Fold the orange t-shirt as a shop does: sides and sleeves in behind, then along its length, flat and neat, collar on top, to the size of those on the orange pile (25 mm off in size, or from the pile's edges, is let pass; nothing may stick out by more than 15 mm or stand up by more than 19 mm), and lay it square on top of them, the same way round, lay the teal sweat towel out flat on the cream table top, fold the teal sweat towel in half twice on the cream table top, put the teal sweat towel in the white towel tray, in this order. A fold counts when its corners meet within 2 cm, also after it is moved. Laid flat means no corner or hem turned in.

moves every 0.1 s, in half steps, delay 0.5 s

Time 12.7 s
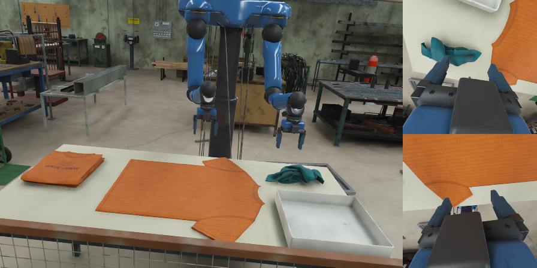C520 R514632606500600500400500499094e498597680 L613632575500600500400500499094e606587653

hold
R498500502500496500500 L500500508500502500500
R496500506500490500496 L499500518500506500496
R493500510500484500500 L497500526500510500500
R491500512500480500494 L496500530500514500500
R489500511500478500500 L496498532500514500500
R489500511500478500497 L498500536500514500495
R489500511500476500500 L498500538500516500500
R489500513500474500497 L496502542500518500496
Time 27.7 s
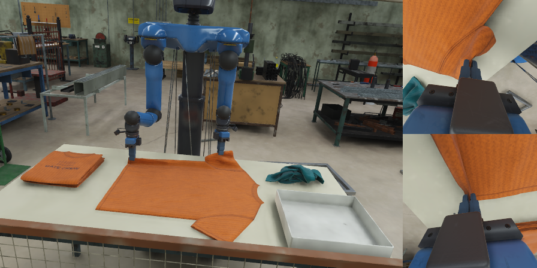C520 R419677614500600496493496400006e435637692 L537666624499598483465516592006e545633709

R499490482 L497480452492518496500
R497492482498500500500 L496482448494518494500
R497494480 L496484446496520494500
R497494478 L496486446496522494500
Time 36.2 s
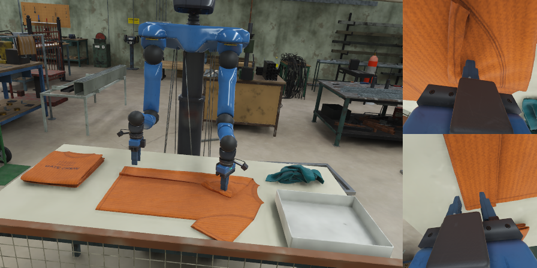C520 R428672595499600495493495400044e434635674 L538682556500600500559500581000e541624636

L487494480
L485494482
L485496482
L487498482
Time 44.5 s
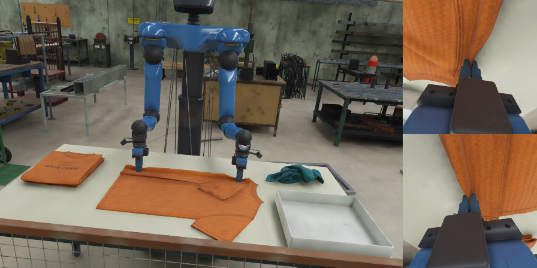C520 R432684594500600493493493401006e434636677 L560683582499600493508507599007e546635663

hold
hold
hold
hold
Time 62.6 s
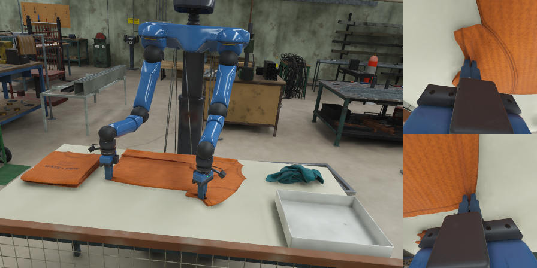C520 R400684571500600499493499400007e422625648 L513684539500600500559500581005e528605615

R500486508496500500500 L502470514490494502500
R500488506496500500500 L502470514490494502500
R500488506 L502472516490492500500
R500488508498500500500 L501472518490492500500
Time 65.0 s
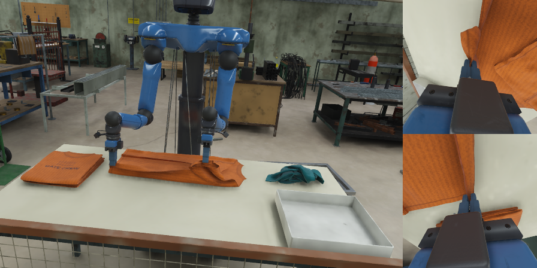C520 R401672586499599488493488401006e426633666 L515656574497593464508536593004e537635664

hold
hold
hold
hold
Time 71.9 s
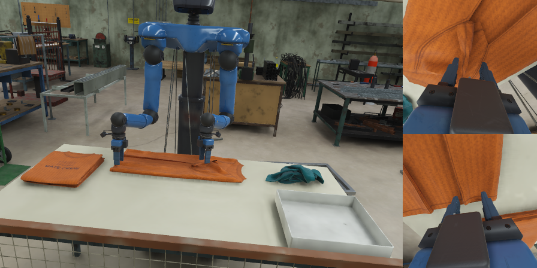C520 R403678606500600493493493401052e432637683 L516676620499599490453509588052e549636697

R498490490 L504488490
R500498496
hold
hold
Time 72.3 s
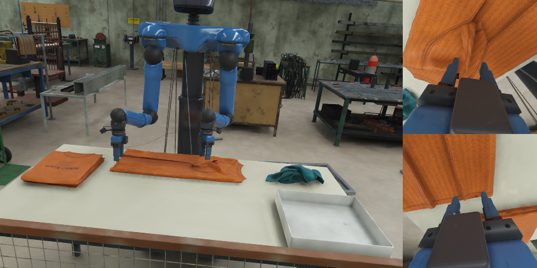C520 R403672604500600493493493401052e431636680 L517670618499599490453509588052e547636694

L514500500500504500500
L526498495498510498500
L536498493498514498500
L542498493498516498500
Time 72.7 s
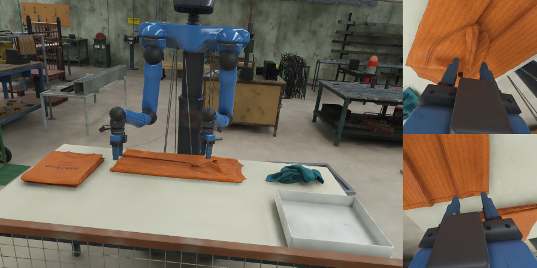C520 R403671603500600493493493401052e430636678 L517669617499599490453509588052e546636693

L544496493498516498500
L542496493498516498500
L536498495500514498500
L530498495500510498500
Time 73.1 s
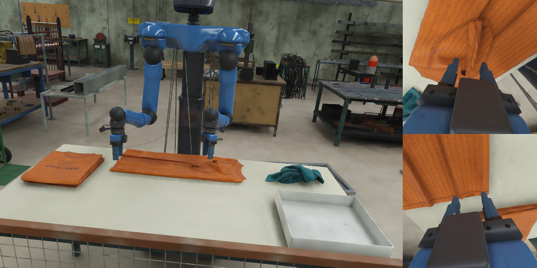C520 R403671603500600493493493401052e430636678 L522668616499599489459510591052e546636694

L518498497
hold
hold
hold
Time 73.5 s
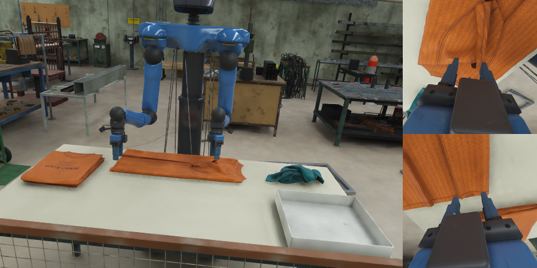C520 R403671603500600493493493401052e430636678 L530668615499599488469511595052e545636696

L496506506500500500497
L492512512502502500496
L490516516504500500500
L490520514504500500500
L494524510504500500500
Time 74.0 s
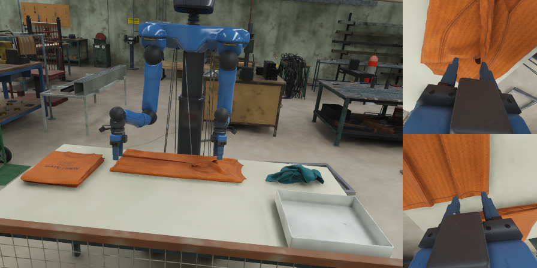C520 R403671603500600493493493401052e430636678 L533668614499599488472511595052e544636696

L496526508504500500496
L498528504504500500500
L500528502504500500496
L500522500504500500500
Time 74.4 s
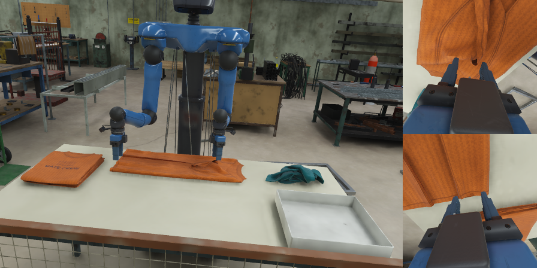C520 R403671603500600493493493401052e430636678 L532671617499599490473509596049e545636698

L500518500
L500510498502500500497
hold
L500500500
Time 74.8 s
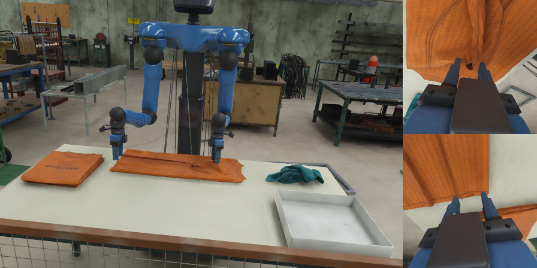C520 R403671603500600493493493401052e430636678 L531677618499600493473507596040e545636699

L500500500498500500496
hold
L500498502500500500496
hold
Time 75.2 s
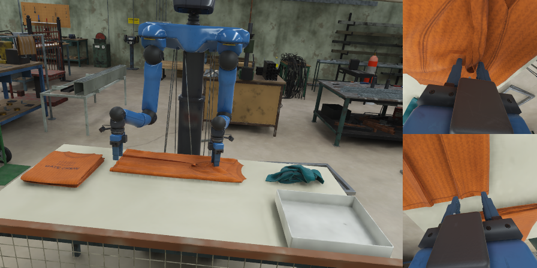C520 R403671603500600493493493401052e430636678 L531680618499600495473504596037e545636698

L500500500500500500497
hold
hold
L500500500500500500496
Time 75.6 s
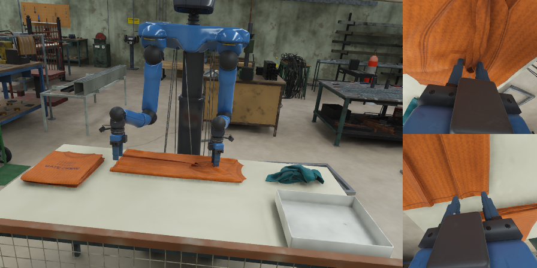C520 R403671603500600493493493401052e430636678 L531680618499600494473505596033e545636699

hold
L500500500500500500496
hold
hold
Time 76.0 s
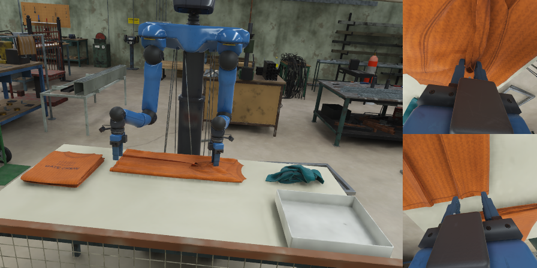C520 R403671603500600493493493401052e430636678 L531680618499600495473505596026e545636699

hold
L500498500500500500496
hold
L500500500500500500496
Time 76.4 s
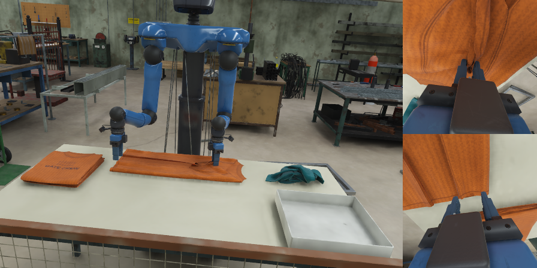C520 R403671603500600493493493401052e430636678 L531680618499600495473505596018e545636699

hold
L500500502500500500497
hold
L500500500500500500497
hold
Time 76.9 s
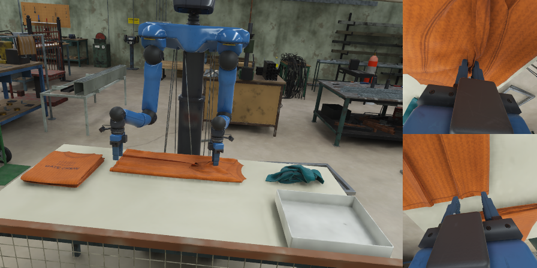C520 R403671603500600493493493401052e430636678 L531680618499600495473505596010e545636699

hold
hold
hold
L500500500500500500505
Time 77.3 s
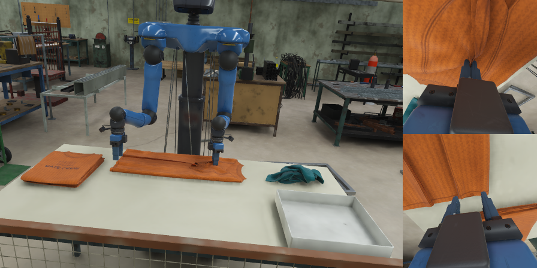C520 R403671603500600493493493401052e430636678 L531680618499600495473505596004e545636699

hold
hold
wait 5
L502494506498498500500
L502490510494496500500
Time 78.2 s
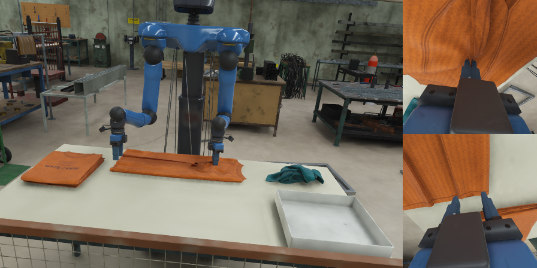C520 R403671603500600493493493401052e430636678 L531680618499600495473505596004e545636699

L500490514492496500500
L500488516490496500500
L501490518488494502500
L501492518488492502500
L499496520488492502500
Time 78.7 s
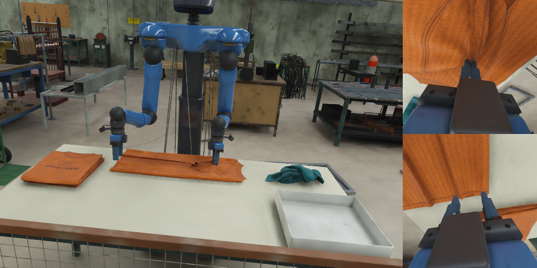C520 R403671603500600493493493401052e430636678 L531679619499600493471507596004e546635701

L499498520488492502500
L501502520488492502500
L501504520488492502500
L499504520490492504500
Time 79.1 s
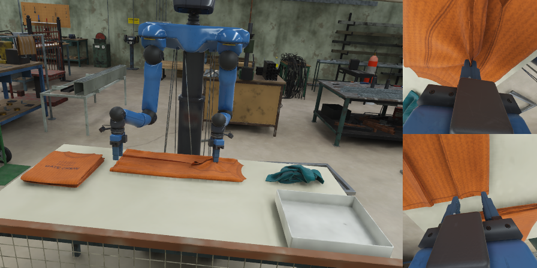C520 R403671603500600493493493401052e430636678 L531677622499599485468513594004e547634707

L499504518492494504500
L500506516492494502500
L500506512492496500500
L500504506496498500500
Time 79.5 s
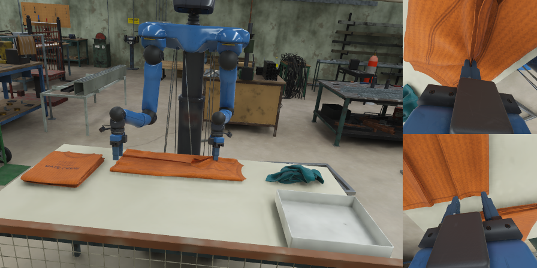C520 R403671603500600493493493401052e430636678 L531677627498597477462521590004e550630716

hold
hold
hold
hold
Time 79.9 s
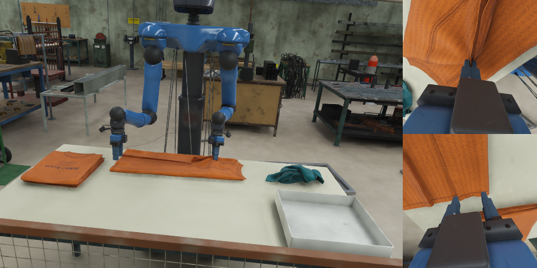C520 R403671603500600493493493401052e430636678 L531678631498595469457527586004e555626725

L500484494498500500500
L500470488496502500500
L500462484496502500500
L499460480494502500500
L499456478494502498500
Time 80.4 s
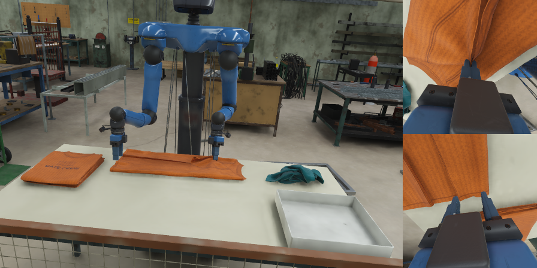C520 R403671603500600493493493401052e430636678 L531679631498595469456527586004e555626726

L499452474494504498500
L499450468494506498500
L499450462494508496500
L499448458494510496500
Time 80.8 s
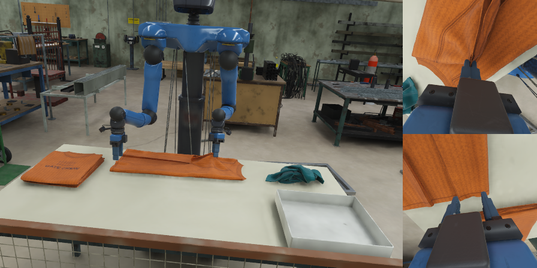C520 R403671603500600493493493401052e430636678 L531671628497594466458530586004e554627724

L499446452494512494500
L496448448494512494500
L496450444494514494500
L498456440494516494500
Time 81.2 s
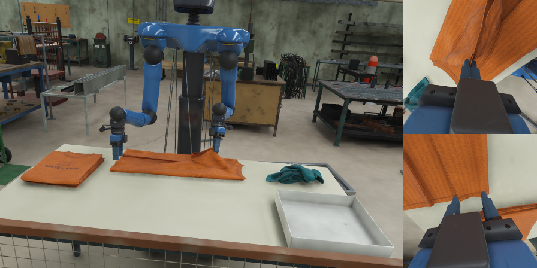C520 R403671603500600493493493401052e430636678 L531660621497592462462534586004e551630717

L498464438496516492500
L496468434498518492500
L494470430498518490500
L496476430498518490500
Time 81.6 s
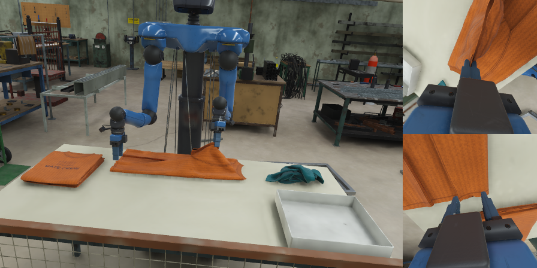C520 R403671603500600493493493401052e430636678 L530649609497591458472540587004e546635702

L496484432500518492500
L496492438502516492500
L496498440502516492500
L496502444502516494500
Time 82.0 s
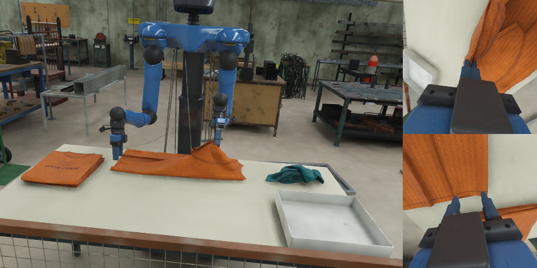C520 R403671603500600493493493401052e430636678 L529641595497590456486543589004e542637683

L496504448504514494500
L497508452504512494500
L497510456504510496500
L497510462504508496500
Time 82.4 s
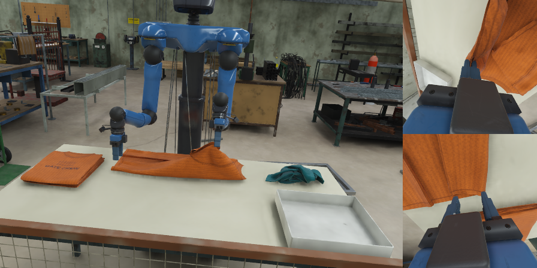C520 R403671603500600493493493401052e430636678 L528639580497591458501542591004e540636667

L497508468502508496500
L499504482
hold
L500500502500500500500
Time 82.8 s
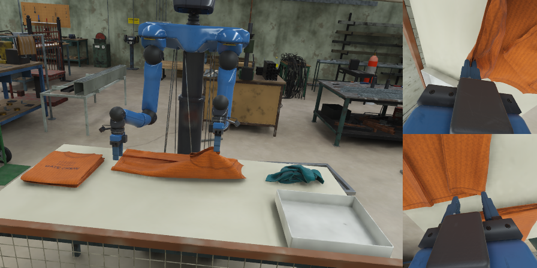C520 R403671603500600493493493401052e430636678 L527641569497592461511539591004e539633657

hold
hold
hold
hold
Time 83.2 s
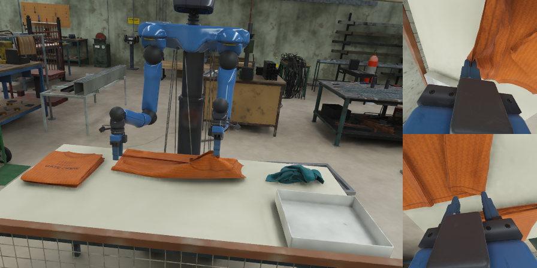C520 R403671603500600493493493401052e430636678 L527643565497593462515538591004e538632653

hold
L500498500
hold
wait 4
L502494496
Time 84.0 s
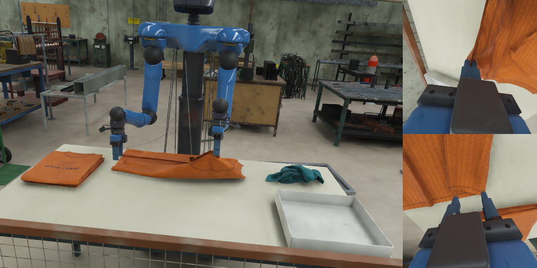C520 R403671603500600493493493401052e430636678 L527643565497593463515537591004e538632653

L502486492
L502480490498500500500
L502478488
L502476488498500500500
L502474486
L502476486498500500500
L502478488498500500500
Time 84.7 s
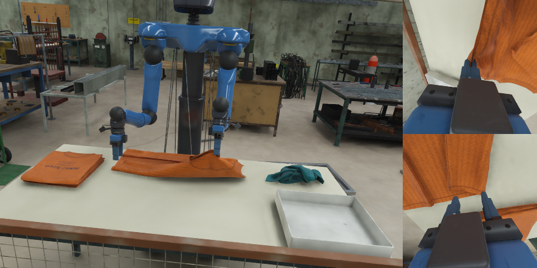C520 R403671603500600493493493401052e430636678 L527640564497592462515538591004e538631651

L502480490498500500500
L502482492
L502490496498500500500
hold
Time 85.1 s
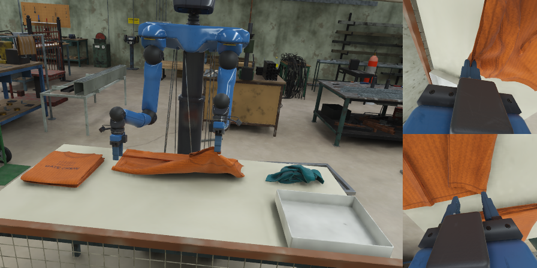C520 R403671603500600493493493401052e430636678 L528636561497592461515539591004e538630648

L500500500
hold
hold
hold
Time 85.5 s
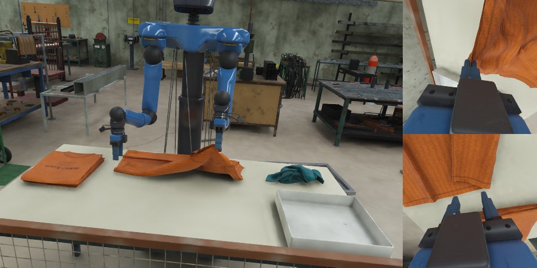C520 R403671603500600493493493401052e430636678 L528632559497592460515540590004e537628644

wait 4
R514486496496500498500 L500500502
R528472491492500494500 L500502504500502502500
R538464487490500492500 L500504504
R542462485488500492500 L502506504500500504500
R547460483486500492500 L502506506
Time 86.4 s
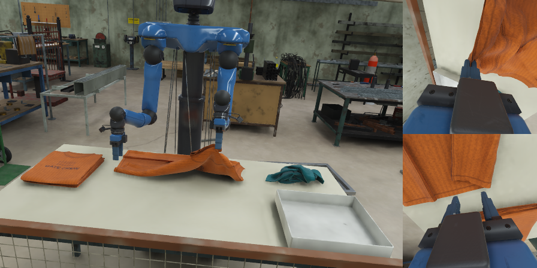C520 R403671603500600493493493401052e430636678 L528632559497591460515540590004e537628644

R553458480486500490500 L500506506502502504500
R559460478486500490500 L500506506502502504500
R563464476486500488500 L500508506
R569470476490498488500 L500508508500500504500
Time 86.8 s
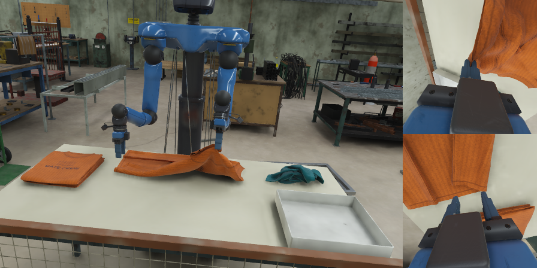C520 R409665600504599487492487401052e431636679 L528633559496591460515540590004e538629645

R573472474494498488500 L500508508502502506500
R575474474496498486500 L500508506
R577474472496498486503 L500510506502500504500
R579476470494498486500 L500510508500500504500
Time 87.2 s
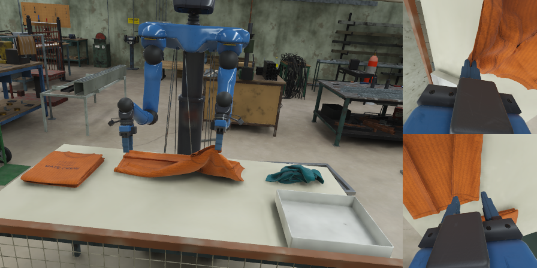C520 R421656596510597476491477403052e432636679 L528634561493592461515540590004e539629647

R581478469494500488500 L500510508500502504500
R581478470496500488500 L500508508502502504500
R581480469496498488500 L500508508502500506500
R577484470496498488500 L500508506
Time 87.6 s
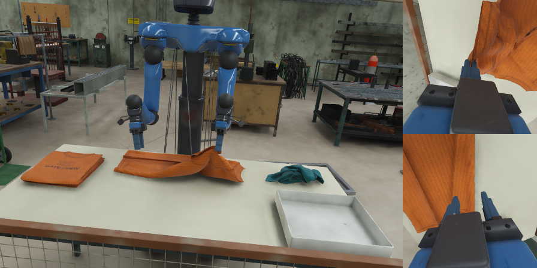C520 R437650590519594471490473404052e433636675 L528636562490592462514539591004e539630648

R575486470496498488500 L500508506500502504500
R573488470496498488500 L500506506500502504500
R569490472496498488500 L500506506502500504500
R561492474496500490500 L500506506
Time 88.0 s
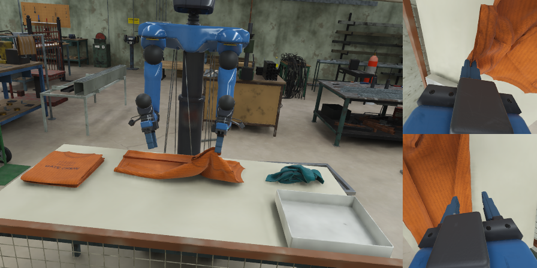C520 R455645583527591468488470405055e436634669 L528638564487592463513539591004e540631651

R557494476496500492500 L500506506500502502500
R551496478496498492500 L500504506500502502500
R541496483 L500504504
R524498491500500496500 L500502502500500502500
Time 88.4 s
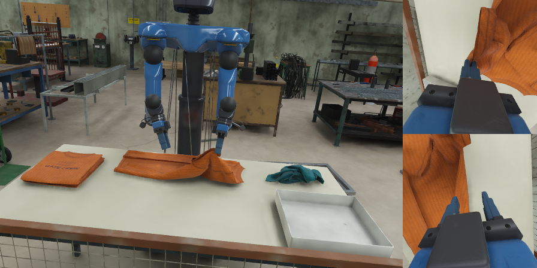C520 R472642576535587466487468406055e440633663 L528640565484592463513539591004e541632652

R508500498500500498500
R500498500
hold
hold
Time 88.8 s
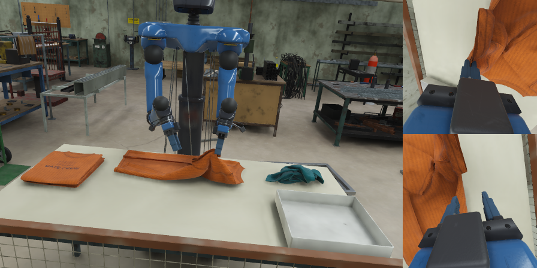C520 R484641571541584464485467407055e443631660 L528641566482592464513538592004e541632654

R500500500
hold
hold
R484502504500500502500 L500502512500498500500
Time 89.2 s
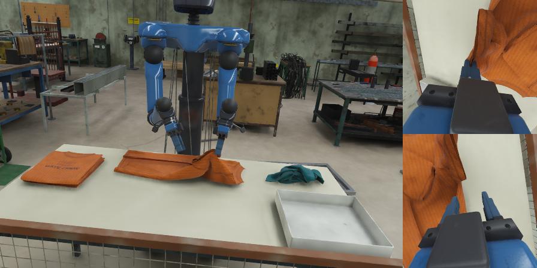C520 R486641570542583463485467407055e443631659 L528642566481591464512538592004e541632654

R470504509502500504500 L501504522500496500500
R460504513502502506500 L499506530502496498500
R454506515502502508500 L501506532502494498500
R451510518504500508500 L501510536502494498500
R448510516504500508500 L501512538500494500500
R445512518504502510500 L503516540500492500500
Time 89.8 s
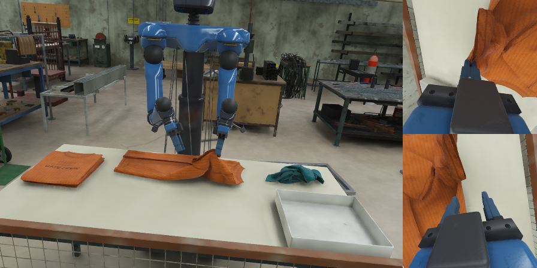C520 R484642571541584464485467407055e442631660 L528642568481591464511538592004e541633656

R441514522504502512500 L503518542502492498500
R439516524504500512500 L501518542502492498500
R437516524504500510500 L501520544504492498500
R435518524504502510500 L501526546506492498500
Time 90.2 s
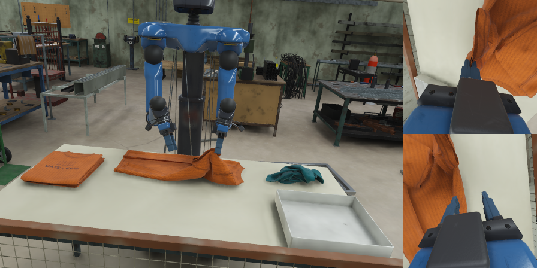C520 R474643574536587466486468406055e440632663 L528644575484592464508537592004e541635664

R433520526504502512500 L501528546510490498500
R433522528504502514500 L501532546510490498500
R435522528504502514500 L501534546510490498500
R437524530506500512500 L501536544510490498500
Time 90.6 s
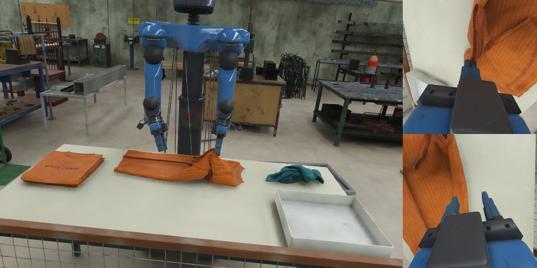C520 R461647579529590468488470405055e437634667 L529648584487592464502537593004e542637674

R437524530510500512500 L503538542510492498500
R439526530510502512500 L501538540510492498500
R443526530510502510497 L501538536510492498500
R445528532510500510500 L501538534510492498500
